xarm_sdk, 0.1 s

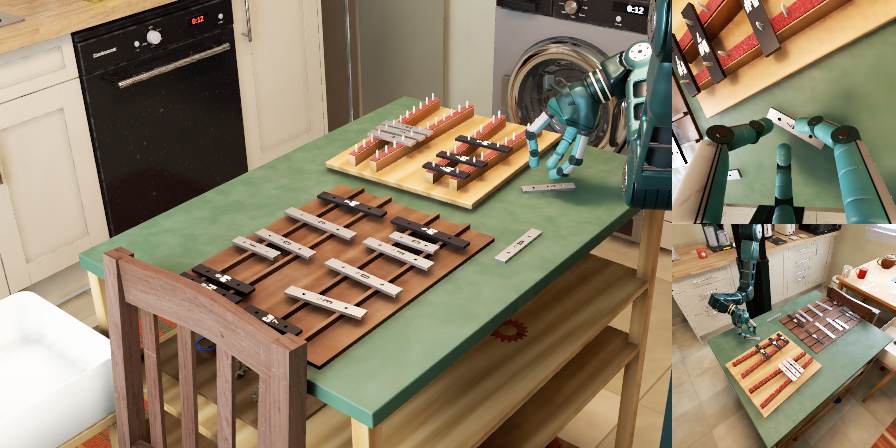R 485 -108 51, 19 33 -93, -46 -80 -38, 30, tips 0 -23 153, 20 12 153, -20 12 152. Base. Camera -758 879 802, 80 -36 -48, -43 -90 -5
arm.set_servo_cartesian([485.1, -107.7, 50.6, -157.8, 0.0, -30.0])
arm.set_gripper_position(172)
arm.move_thumb(0.0, -23.4, 152.7)
arm.move_index(20.1, 11.6, 152.7)
arm.move_middle(-20.1, 11.6, 152.2)
base.move(0.0, 0.0, 0.0)

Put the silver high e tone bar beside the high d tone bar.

arm.set_servo_cartesian([484.8, -108.3, 39.3, -158.1, 0.0, -29.5])
arm.set_gripper_position(173)
arm.move_thumb(0.0, -23.5, 152.7)
arm.move_index(20.2, 12.1, 152.2)
arm.move_middle(-20.1, 11.4, 152.1)
base.move(0.1, 0.0, 0.0)
